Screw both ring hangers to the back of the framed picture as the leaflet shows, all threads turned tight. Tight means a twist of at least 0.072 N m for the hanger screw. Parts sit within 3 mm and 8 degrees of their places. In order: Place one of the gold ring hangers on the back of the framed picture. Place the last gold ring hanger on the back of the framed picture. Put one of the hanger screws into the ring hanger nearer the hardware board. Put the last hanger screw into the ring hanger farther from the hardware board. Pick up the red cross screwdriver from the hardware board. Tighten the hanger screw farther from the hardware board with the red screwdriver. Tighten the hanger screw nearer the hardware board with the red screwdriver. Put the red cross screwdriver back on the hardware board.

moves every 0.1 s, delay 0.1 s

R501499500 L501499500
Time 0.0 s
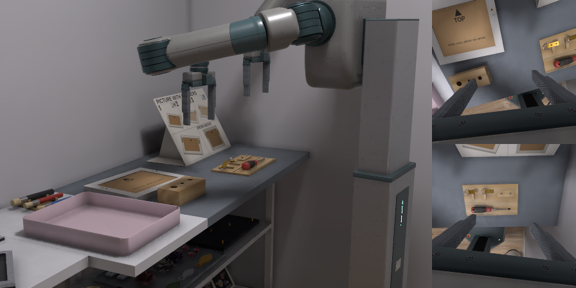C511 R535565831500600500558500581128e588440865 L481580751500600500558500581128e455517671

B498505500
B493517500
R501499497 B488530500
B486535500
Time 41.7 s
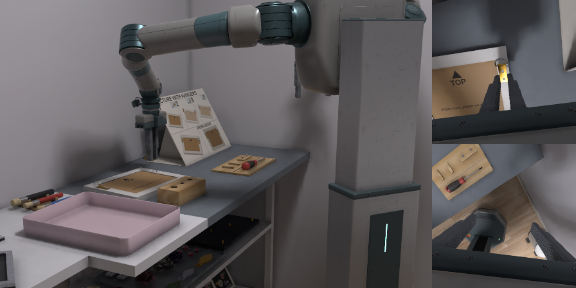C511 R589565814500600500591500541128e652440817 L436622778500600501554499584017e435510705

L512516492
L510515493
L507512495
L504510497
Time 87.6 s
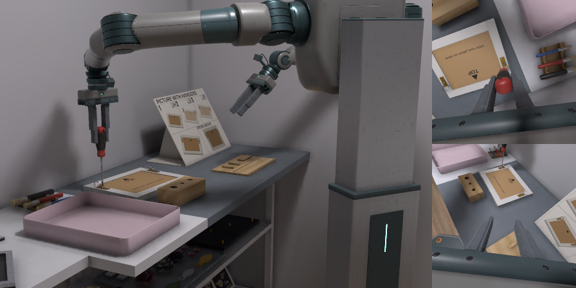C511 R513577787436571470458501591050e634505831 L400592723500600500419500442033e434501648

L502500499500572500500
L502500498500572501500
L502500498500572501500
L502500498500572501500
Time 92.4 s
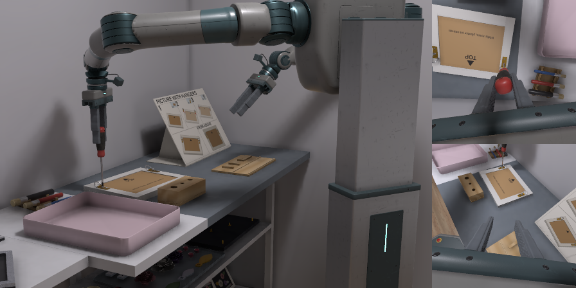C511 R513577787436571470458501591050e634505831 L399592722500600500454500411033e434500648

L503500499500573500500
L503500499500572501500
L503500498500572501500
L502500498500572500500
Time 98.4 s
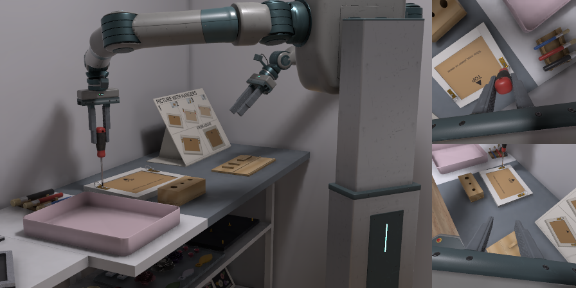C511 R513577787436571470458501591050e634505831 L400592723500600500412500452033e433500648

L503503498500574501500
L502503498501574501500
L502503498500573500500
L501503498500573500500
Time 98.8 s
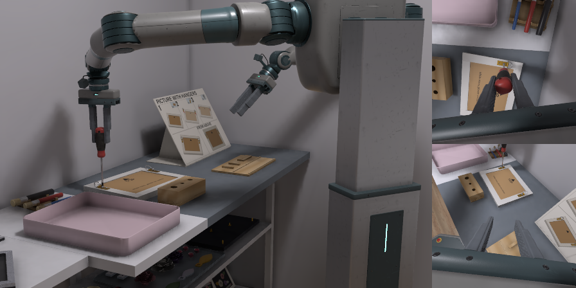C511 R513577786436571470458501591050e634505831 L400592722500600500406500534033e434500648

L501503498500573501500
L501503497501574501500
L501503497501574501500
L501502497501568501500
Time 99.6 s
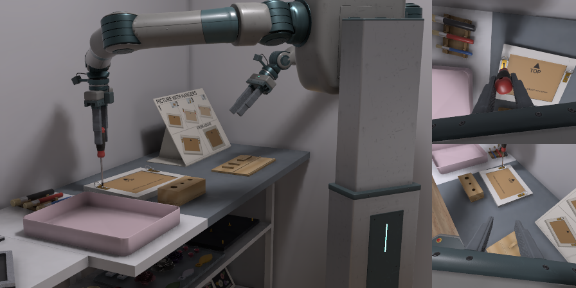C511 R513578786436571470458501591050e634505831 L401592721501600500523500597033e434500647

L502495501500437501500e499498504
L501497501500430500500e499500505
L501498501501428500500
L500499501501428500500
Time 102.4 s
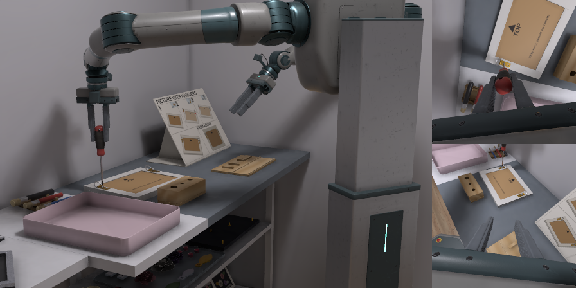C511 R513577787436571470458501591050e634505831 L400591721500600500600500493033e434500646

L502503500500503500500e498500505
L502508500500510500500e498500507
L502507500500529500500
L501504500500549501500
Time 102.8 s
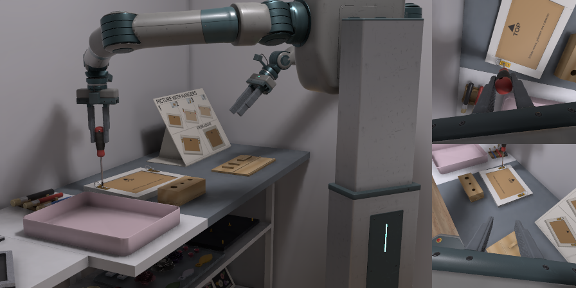C511 R513577786436571470458501591050e634505831 L400592721501600500599499489033e434500646

L501503500500563501500
L500503500500569500500
L500503500500571500500
L500503500500572500500
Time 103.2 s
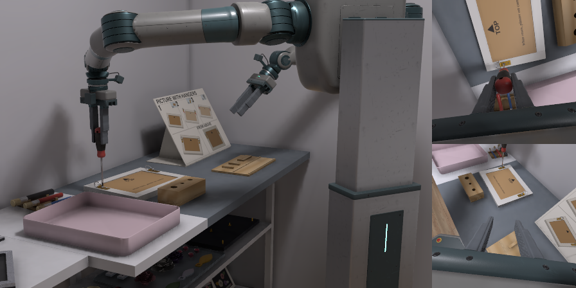C511 R513577786436571470458501591050e634505831 L400592721500600500573500432033e434500647

L501503500500572500500
L501503500500572500500
L502503500500572500500
L502503500500572500500
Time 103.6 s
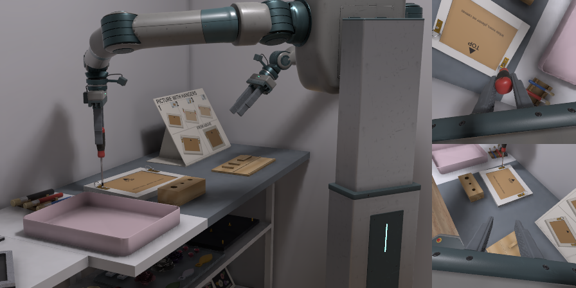C511 R513577786436571470458501591050e634505831 L399592722500600500488500401033e434500648

L502503500500572500500
L502503499500572500500
L502503499500572500500e499499502
L502503499500572501500
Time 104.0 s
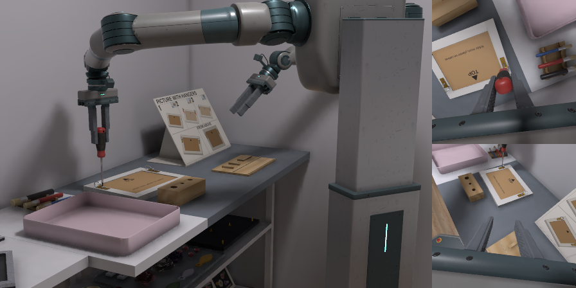C511 R513577786436571470458501591050e634505831 L400592722500600500418500442033e434501648

L502503499500572501500
L502503498500571501500
L502503498500571501500
L502503498500572501500
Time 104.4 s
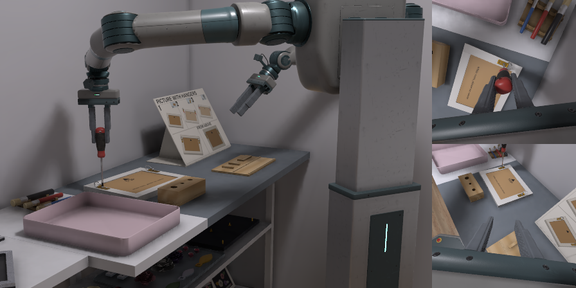C511 R513577786436571470458501591050e634505831 L400592723500600500401500512033e434500648

L502503498500572501500
L502503497500572500500
L501503497500572500500
L501503497501572500500
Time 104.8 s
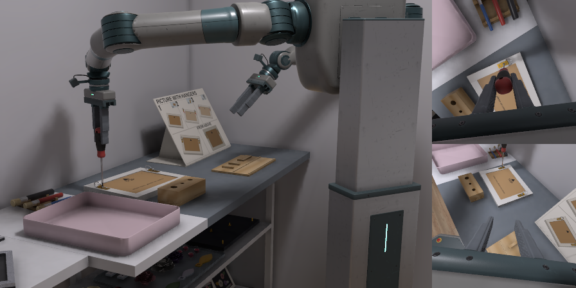C511 R513577786436571470458501591050e634505831 L401592722500600500442500581033e434500647

L501503497501569500500
L501499498501552501500
L501495499500528501500
L501493500500492501500
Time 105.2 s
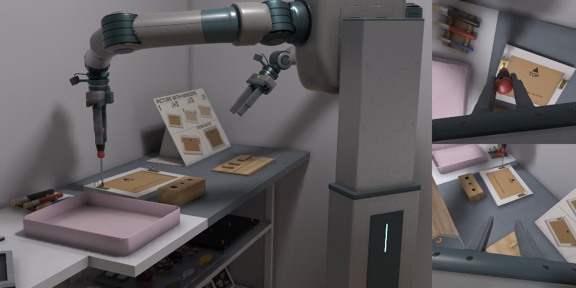C511 R513577786436571470458501591050e634505831 L401592721501600500516500599033e434500647

L501493500500460501500e498498503
L501495500500439501500e499497503
L502497500500431500500
L501498500500429500500
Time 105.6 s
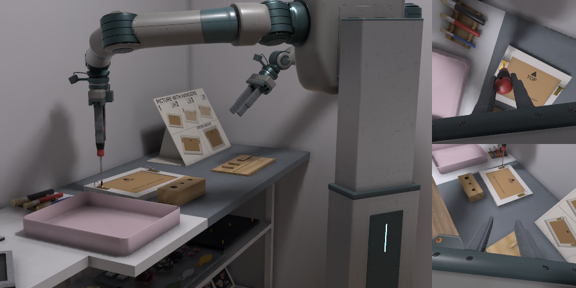C511 R513577787436571470458501591050e634505831 L400591722500600500487500599033e434500646

L500499501500428500500
L500499501500428500500
L500499501501428500500
L500498500501428500500
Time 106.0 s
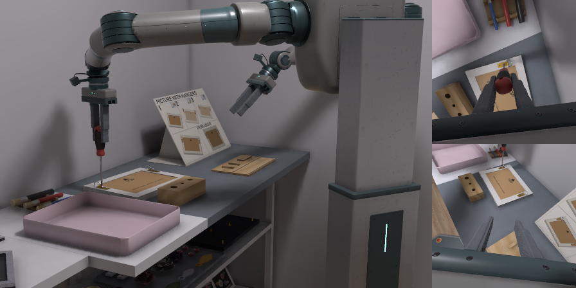C511 R513577787436571470458501591050e634505831 L400591722500600500412500547033e434500647

L500498499500428501500
L500498498500427500500
L500498499500427500500
L500499499500428500500
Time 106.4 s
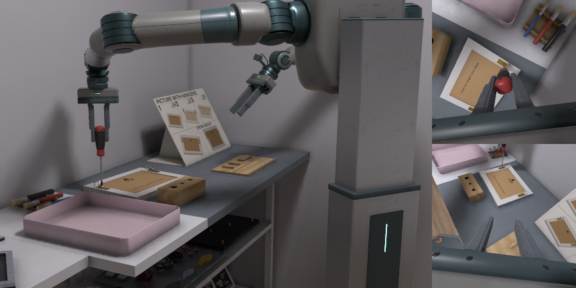C511 R513577786436571470458501591050e634505831 L400591722500600500403500475033e434500647

L501499498500428500500
L501498498500428500500e498499503
L501498498500427500500
L501497498500427500500
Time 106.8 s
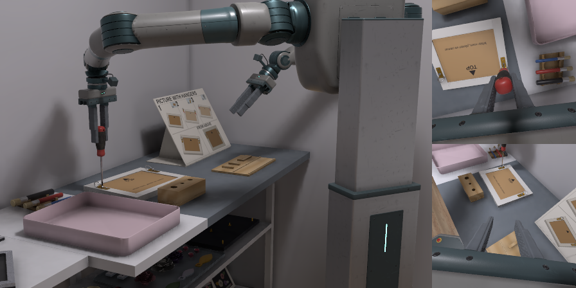C511 R513577787436571470458501591050e634505831 L399591722500600500464500407033e434500647

L502498498499427500500
L502498498499428500500
L503499498499428500500
L503499498500428500500
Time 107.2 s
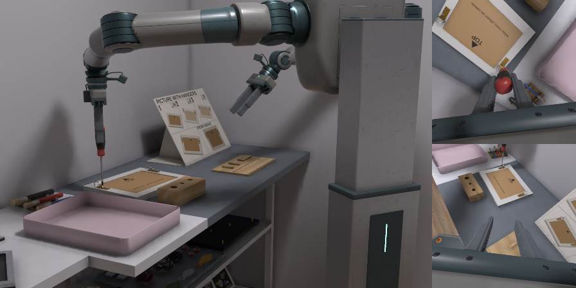C511 R513577786436571470458501591050e634505831 L399591721500600500537500407033e434500647

L503499498500428500500
L503498499500429500500
L502502500500446500500
L502507500500471500500
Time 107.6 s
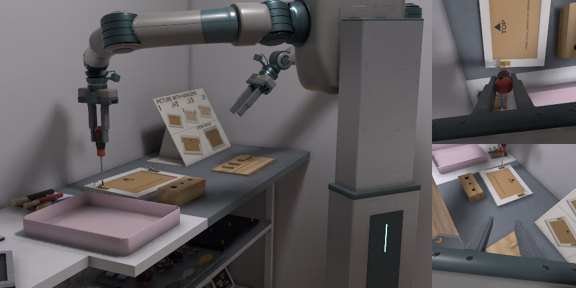C511 R513577787436571470458501591050e634505831 L400591721500600500594500466033e434500646

L501508500500507500500
L501504499500539500500e498499505
L501503499500560500500
L500503499500569500500
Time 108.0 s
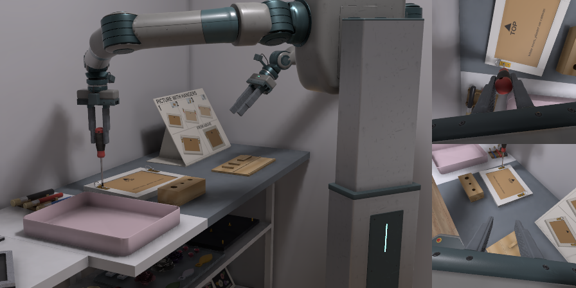C511 R513577786436571470458501591050e634505831 L400592721500600500594500466033e434500647

L500503500500572500500
L500503500500573500500
L501503500500573500500
L501503500500573500500
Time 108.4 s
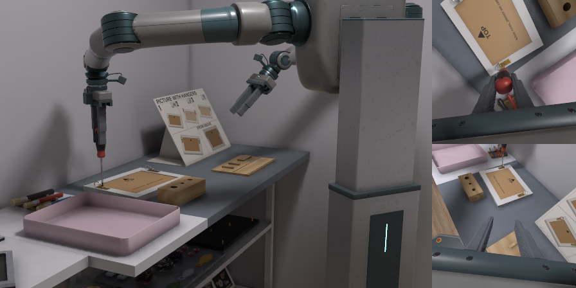C511 R513577787436571470458501591050e634505831 L399592722500600500538500408033e434500647

L501504500500574500500
L501504500500574500500
L502504500500574500500
L502504499500573500500
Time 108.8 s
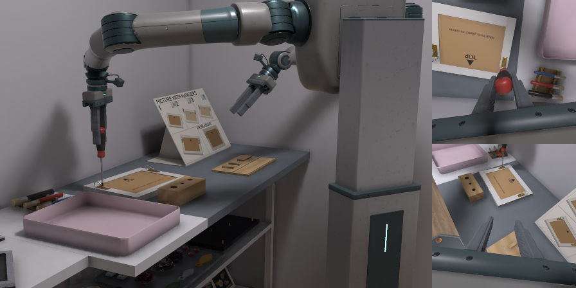C511 R513577786436571470458501591050e634505831 L399592722500600500456500410033e434501648

L502504499500573500500
L502504499500573500500e499499502
L503504499500573501500e499498503
L503504499500573501500
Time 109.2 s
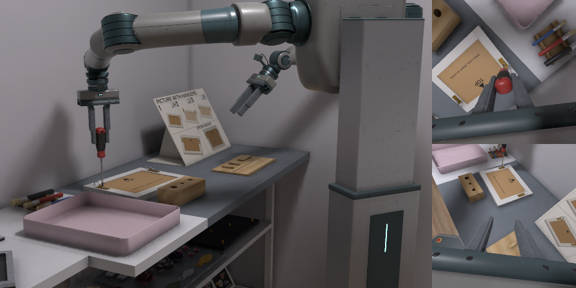C511 R513577786436571470458501591050e634505831 L400593722500600500404500473033e434500648

L502504498500574500500
L502504498500574500500
L502504497500574500500
L502504497500573500500
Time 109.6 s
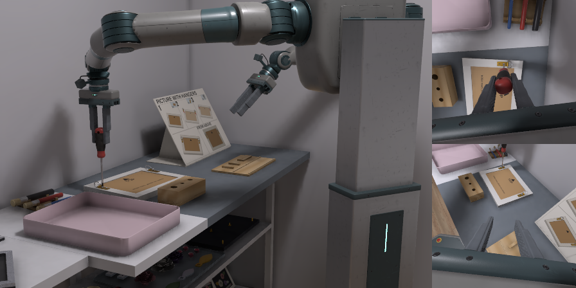C511 R513577786436571470458501591050e634505831 L400593722500600500416500555033e434500648

L502504497500573500500
L501504497500573500500
L501504497500573500500
L501504497500557500500
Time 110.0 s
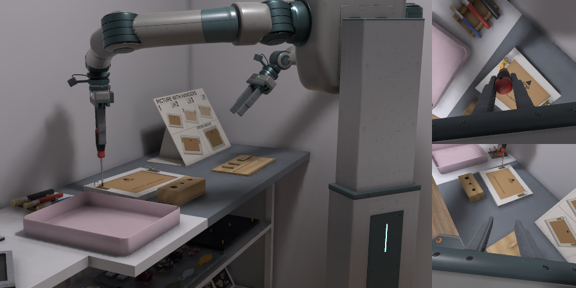C511 R513577786436571470458501591050e634505831 L401593722500600500475500597033e434500647

L501504498500534500500
hold
hold
hold
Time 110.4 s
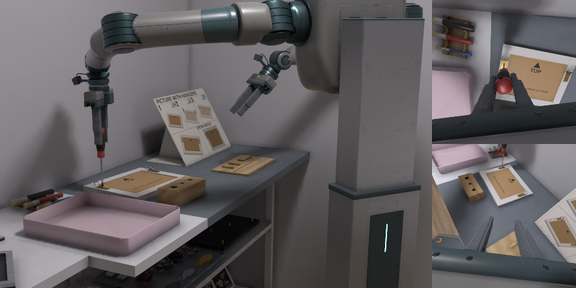C511 R513577786436571470458501591050e634505831 L401593722501600500524500597033e434500647

hold
L501499498501502500500
L501495499501499500500
L501494499500479500500
L501494500500455501500
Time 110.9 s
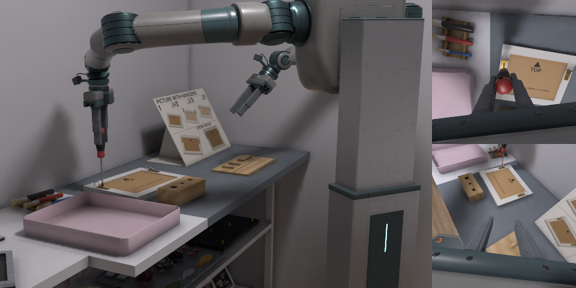C511 R513578787436571470458501591050e634505831 L400592721501600500524499597033e434500647

L502495501500438501500
L502497501500431501500
L501498500500428500500
L500499500500427500500e498499505
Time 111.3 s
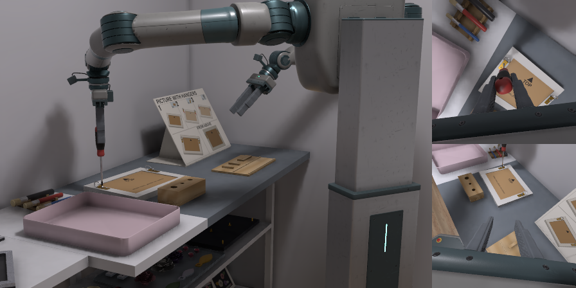C511 R513577787436571470458501591050e634505831 L401591722500600500456500590033e434500647

L500498500500427500500
L500498501500428500500
L501498500500428500500
L501499499500428500500
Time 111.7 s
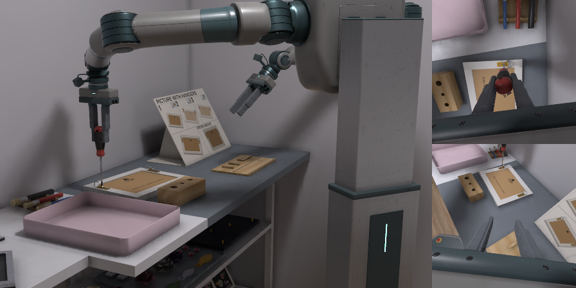C511 R513577787436571470458501591050e634505831 L400591722500600500407500536033e434500647

L500499499500428501500
L500498499500428501500
L500498499500427501500
L501498498500427500500
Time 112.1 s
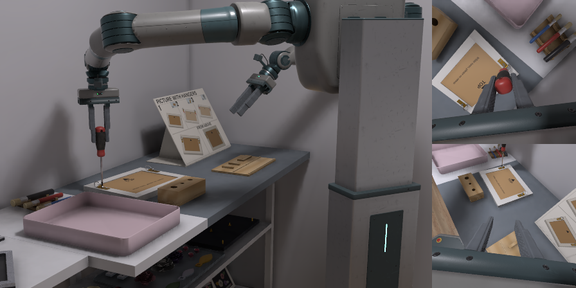C511 R513577787436571470458501591050e634505831 L400591722500600500417500445033e434500647

L501499498500427500500
L501498498500428500500
L501498498500428500500
L502498498500428500500e498499503
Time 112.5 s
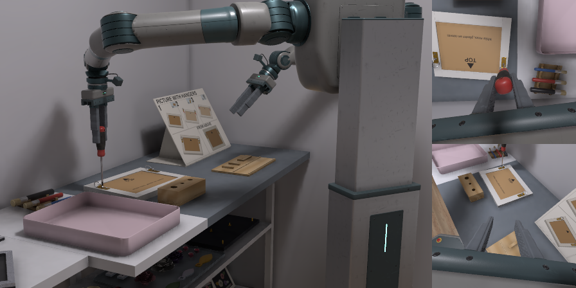C511 R513577787436571470458501591050e634505831 L399591722500600500477500403033e434500647

L502498498500427500500
L502498499500427500500
L502498499500428500500
L503499499499428500500
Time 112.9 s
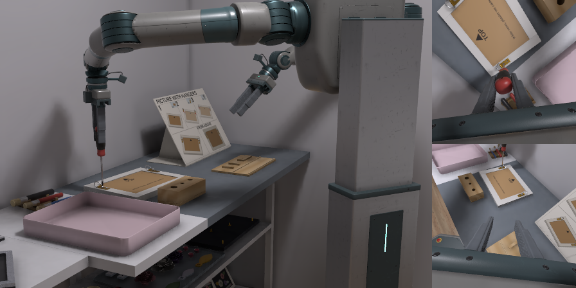C511 R513577786436571470458501591050e634505831 L399591721500600500558500418033e434500646

L503499499499430500500
L503503499500449500500
L502507499500474500500
L501507499500511500500
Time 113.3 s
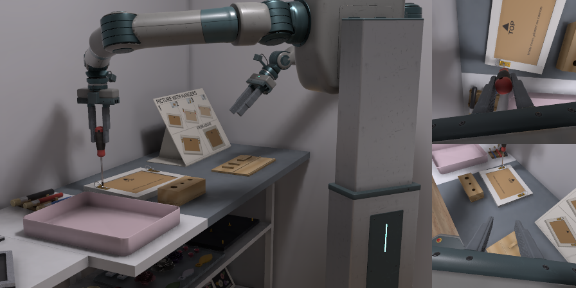C511 R513577787436571470458501591050e634505831 L400592721500600500599500483033e434500647

L501505499500541500500
L500505499500562500500
L500504500500570500500
L500504500500573500500e498500505
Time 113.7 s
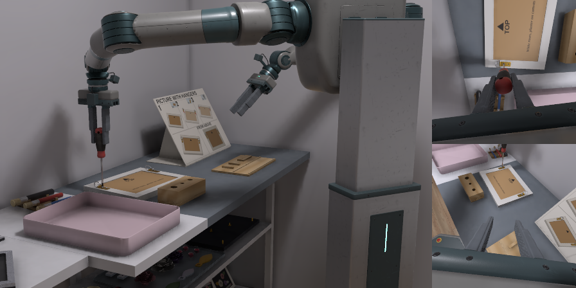C511 R513577786436571470458501591050e634505831 L400593721500600500584500446032e434500647

L501504500500573500500e498500506
L501504500500569500500e499501505
L501504500500562500500e498500505
L501504499500556500500e499500504
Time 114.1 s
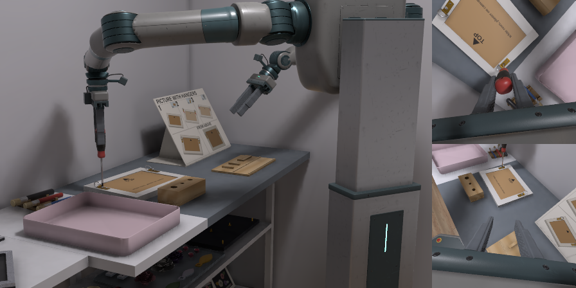C511 R513577786436571470458501591050e634505831 L399593722500600500518500402032e434500648

L501504499500553500500e499502505
L501504499500552500500
L501504499500551500500
L501504500500551500500
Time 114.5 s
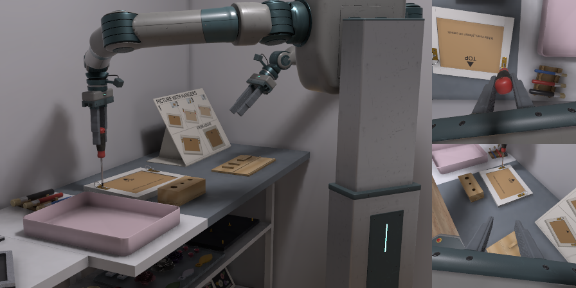C511 R513577786436571470458501591050e634505831 L399593722500600500464500407032e434500648

L502504500500551500500
L502504500500552501500
L502504499500552501500
L500499499500492500500
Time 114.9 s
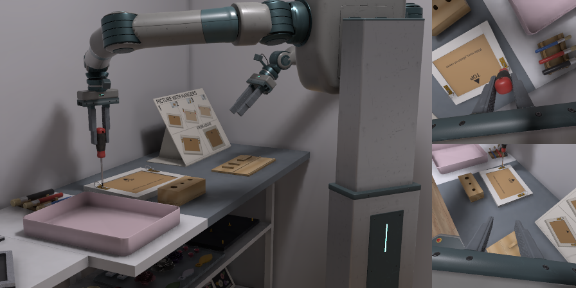C511 R513577786436571470458501591050e634505831 L400593722500600500415500448032e434500648

L500499499
hold
hold
hold
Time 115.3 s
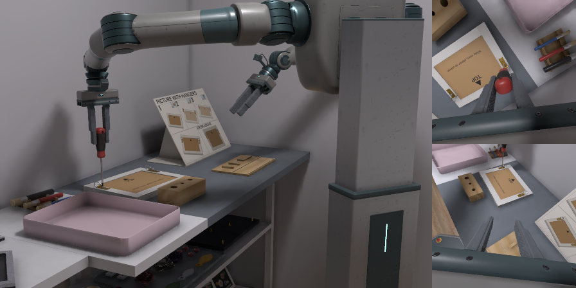C511 R513577786436571470458501591050e634505831 L399593722501600500422501438032e434500648

hold
L501499499500505500500
L501498499500509500500
L501495499500509500500
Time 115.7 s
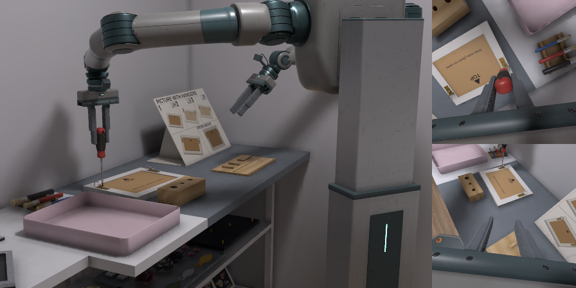C511 R513577786436571470458501591050e634505831 L400593722500600500422500438032e434500648

L501492499
L501491499
L502492500
L502491501500499500500
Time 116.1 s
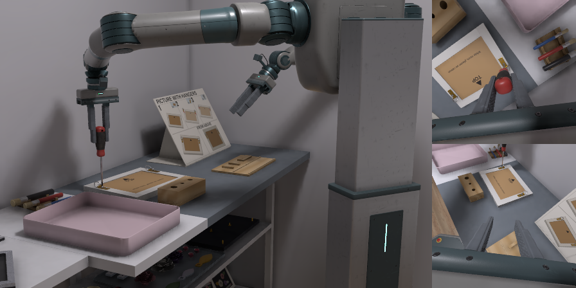C511 R513577787436571470458501591050e634505831 L399591722501600500417500444032e434500647

L503490503500497500500
L508488510500491500500
L515489519500483500500
L524490532500472501500
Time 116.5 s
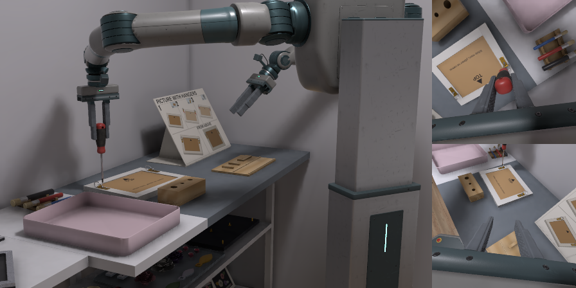C511 R513577787436571470458501591050e634505831 L400589723501600500420500441032e434500648

L531493544500462501500
L537495553500454501500e493507542
L540496558500449500500
L541496560500447500500
